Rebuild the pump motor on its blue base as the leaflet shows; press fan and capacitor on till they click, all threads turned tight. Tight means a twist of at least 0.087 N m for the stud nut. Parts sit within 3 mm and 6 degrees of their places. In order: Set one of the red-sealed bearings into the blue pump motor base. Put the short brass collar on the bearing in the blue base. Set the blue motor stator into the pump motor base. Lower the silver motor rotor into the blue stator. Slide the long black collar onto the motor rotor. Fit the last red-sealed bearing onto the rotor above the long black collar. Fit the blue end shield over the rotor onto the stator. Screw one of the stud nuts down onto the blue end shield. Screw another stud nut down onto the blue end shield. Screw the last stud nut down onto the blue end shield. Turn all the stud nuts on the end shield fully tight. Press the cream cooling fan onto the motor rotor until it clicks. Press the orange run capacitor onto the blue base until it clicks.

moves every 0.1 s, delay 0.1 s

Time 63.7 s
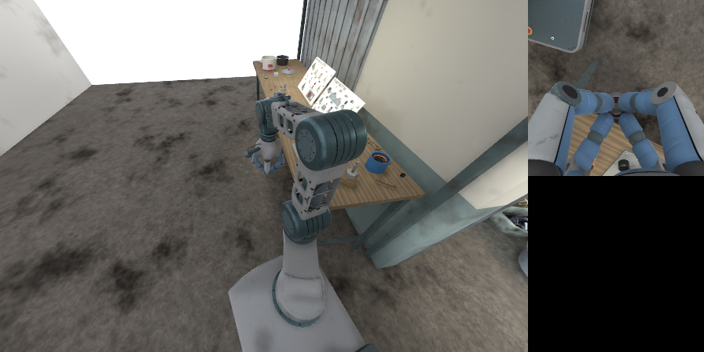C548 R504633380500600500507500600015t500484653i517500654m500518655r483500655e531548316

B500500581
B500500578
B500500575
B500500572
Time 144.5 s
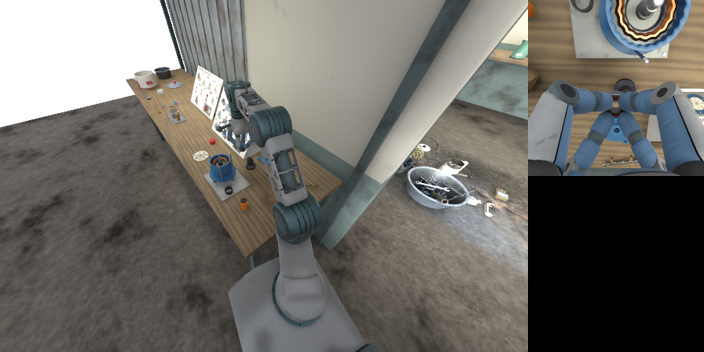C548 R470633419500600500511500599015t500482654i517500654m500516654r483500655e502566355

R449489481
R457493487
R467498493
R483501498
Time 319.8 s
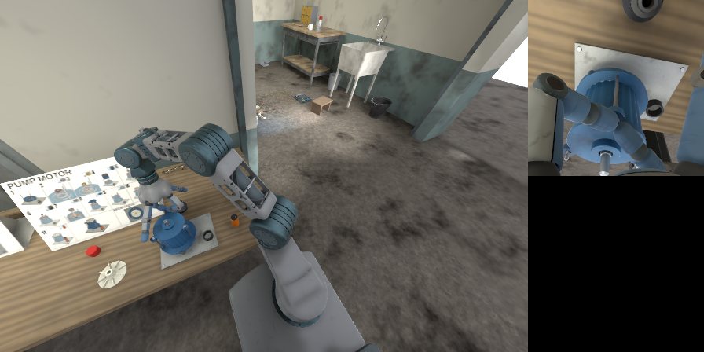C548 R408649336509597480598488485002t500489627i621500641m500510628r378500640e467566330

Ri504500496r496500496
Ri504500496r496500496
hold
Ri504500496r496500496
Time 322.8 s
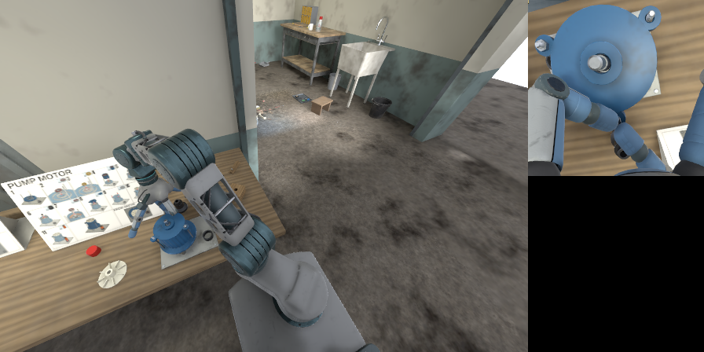C548 R408649336510597479425521562002t500490628i626500636m500511627r374500636e459560315

R501501501505556489500
R501501501505556489500
R501501501505556488500
R500501501505556488500
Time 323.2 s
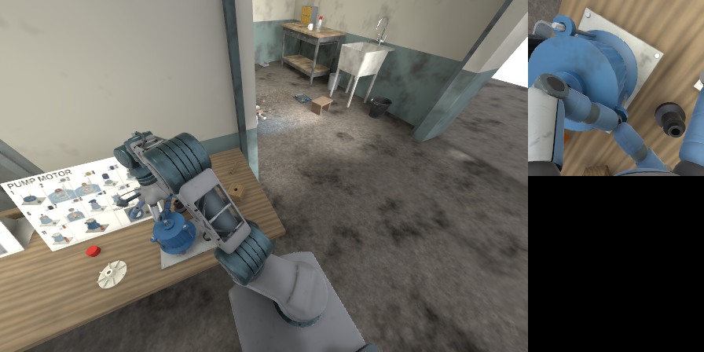C548 R408649336509597480497521598002t500489628i626500636m500510627r374500636e458560312

R500501501506556488500
R500501501506556488500
R500501502506556489500
R501501502506556489500
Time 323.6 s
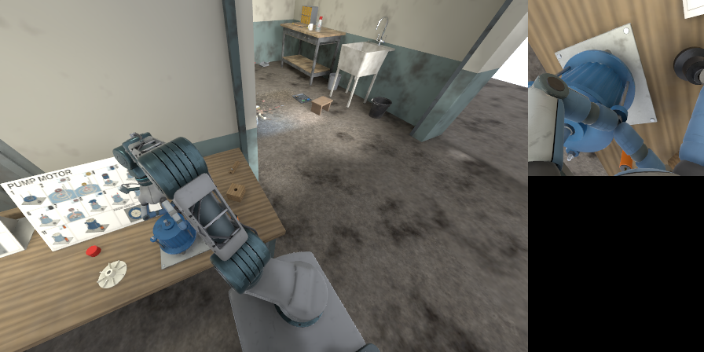C548 R408649336510597480572507569002t500489628i626500636m500510627r374500636e456561310

R501501502505557488500
R501501502504553489500
R501501502503534493500
hold
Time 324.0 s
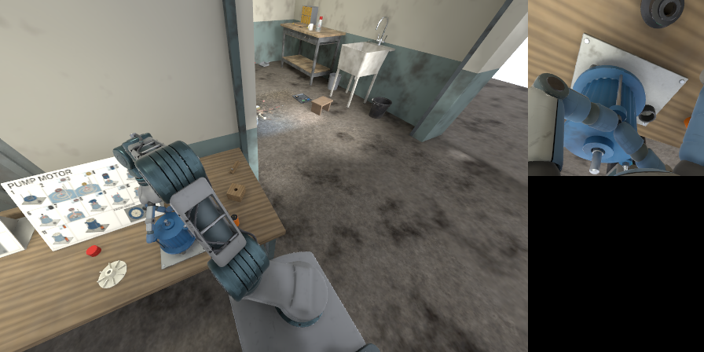C548 R408649336509597480599489496002t500489627i626500636m500510627r374500636e456562308

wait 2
Rt500501499m500498498
Rt500500499m500501500
Rt500498500m500502500
Rt500496500m500505500
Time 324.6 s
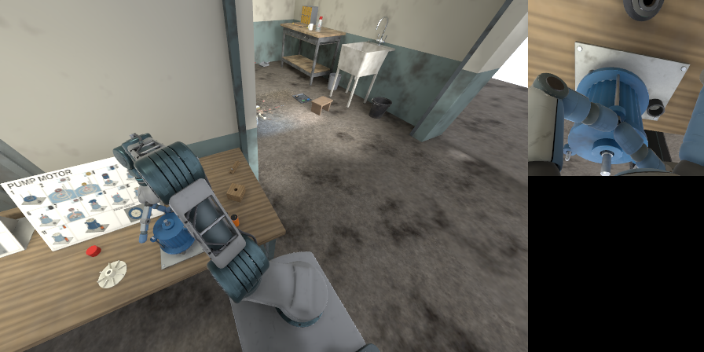C548 R408649336509597480598487484002t500489627i626500636m500510627r374500636e456562308

Rt500496500
hold
Rt500499500i499500501r501500501
hold
R500499500499488503500i498500502r502500502
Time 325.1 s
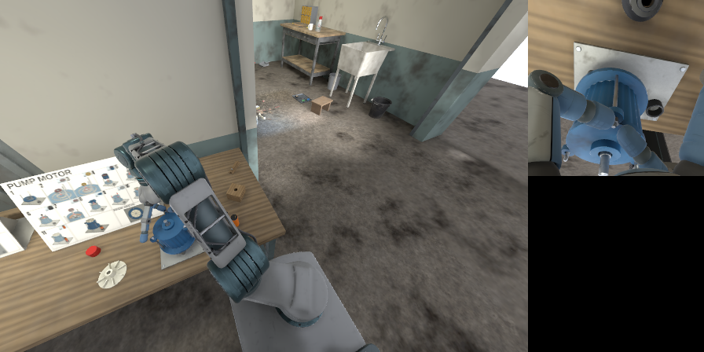C548 R409650336509597480598487485011t500485627i626500636m500515627r374500636e456562308

R500498500497466507500
R500498500495450510500
R500498500495445511500e501499502
R501498500494444512500
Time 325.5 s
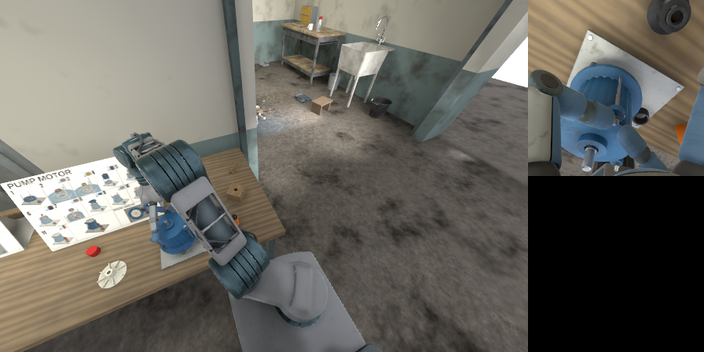C548 R408649336510597480596496526011t500485627i624500637m500515627r376500637e456562309

R501498500494444512500
R501499501494444512500
R500500501495444512500
R500500500495444512500
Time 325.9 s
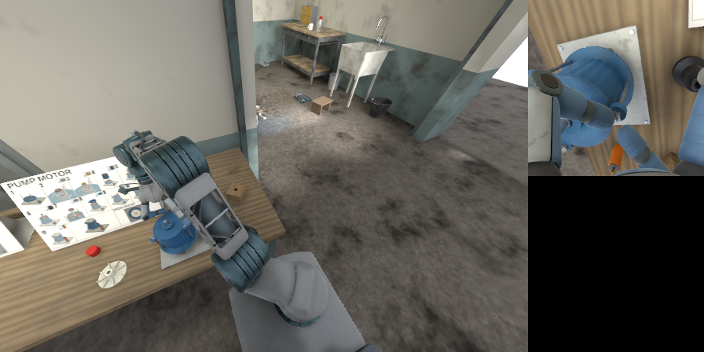C548 R409648336509597479546514588011t500485627i624500638m500515627r376500638e457561311

R500500500495444512500
R500500500494444511500
R500500500494445511500
R500500500495445512500e502499504
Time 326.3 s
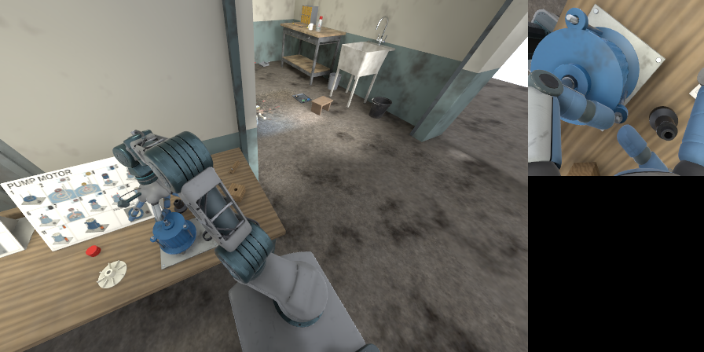C548 R409648336510597480465522591011t500485627i624500638m500515627r376500638e459560313

R500500500495444512500
R500500499495444512500
R500500500494444511500
R501500501494444511500
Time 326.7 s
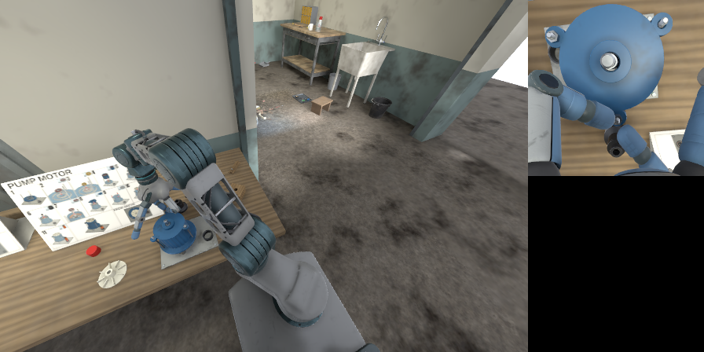C548 R408649336509598480407516534011t500485627i624500638m500515627r376500638e460560316

R500500500495444512500
R500500500495445512500
R501499500495445512500
R500500500494444512500
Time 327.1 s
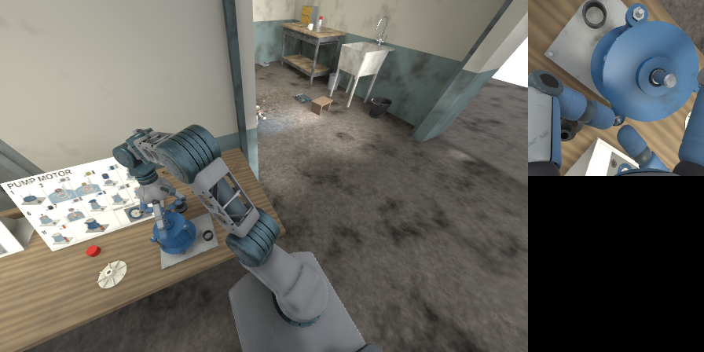C548 R409649336509598480411499455011t500485627i624500638m500515627r376500638e462560319

R500500500494444512500
R500500500495444511500
R500500500495444512500
R501500500495444512500
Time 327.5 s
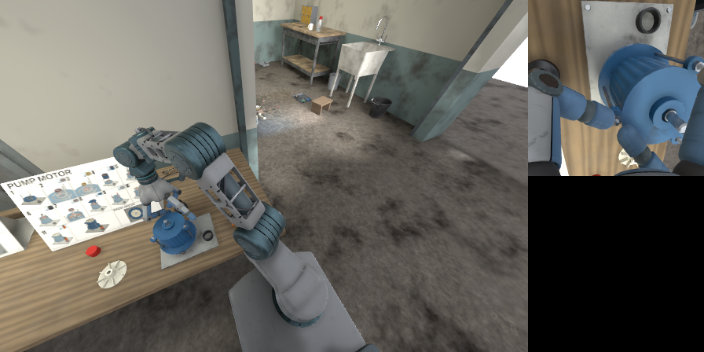C548 R409648336510597480473483405011t500485627i624500638m500515627r376500638e464561323

R501501500494445512500
R500501500494445512500
R499501500495445512500
R500502500495444512500
